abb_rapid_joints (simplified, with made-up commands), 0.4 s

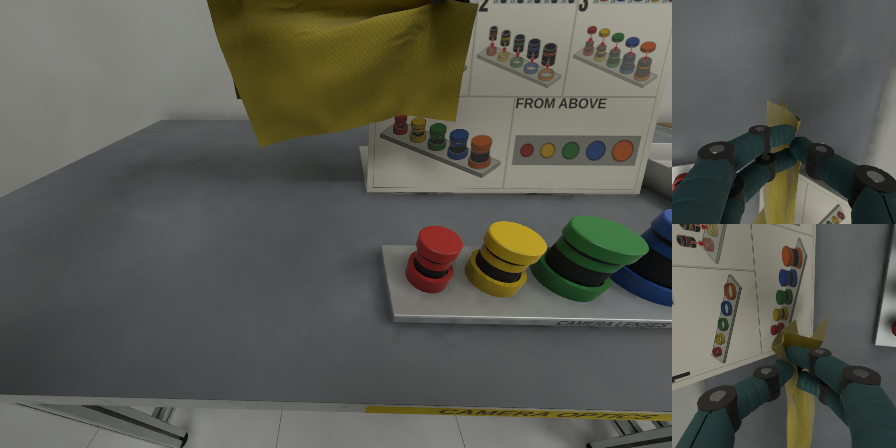R joints 101 55 -59 116 81 -98 -99, 480 -99 235, 35 0 -94, -94 -1 -35, 0, tips 0 0 144, 12 10 147, -12 16 144. L joints 102 56 -59 119 -99 98 85, 466 95 231, 35 0 -94, 94 0 35, 0, tips 0 14 143, 12 1 143, -12 4 144. Torso joints 446. Base. Head 0 40. Camera 190 0 196, 77 0 -64, 0 -100 0
T_ROB_R: MoveAbsJ [101.4,55.2,-58.5,116.2,80.9,-98.2,-99.0], v10, fine, tool0;
T_ROB_R: g_MoveTo 0.0;
T_ROB_R: Set_thumb [0.0,-0.3,144.1];
T_ROB_R: Set_index [11.5,10.0,146.9];
T_ROB_R: Set_middle [-11.5,16.5,144.5];
T_ROB_L: MoveAbsJ [101.9,55.5,-59.4,119.0,-98.5,97.9,84.6], v10, fine, tool0;
T_ROB_L: g_MoveTo 0.0;
T_ROB_L: Set_thumb [0.0,13.7,142.7];
T_ROB_L: Set_index [11.5,0.7,142.9];
T_ROB_L: Set_middle [-11.5,4.1,144.2];
Set_torso [446.3];
Set_base [0.0,0.0,0.0];
Set_head [0.1,40.1];

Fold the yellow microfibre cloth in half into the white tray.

T_ROB_R: Set_thumb [0.0,11.5,137.7];
T_ROB_R: Set_index [11.5,-2.8,141.2];
T_ROB_R: Set_middle [-11.5,12.8,143.3];
T_ROB_L: Set_thumb [0.0,7.6,139.5];
T_ROB_L: Set_index [11.5,3.3,141.5];
T_ROB_L: Set_middle [-11.5,10.9,140.5];
Set_base [-4.5,-62.0,0.0];
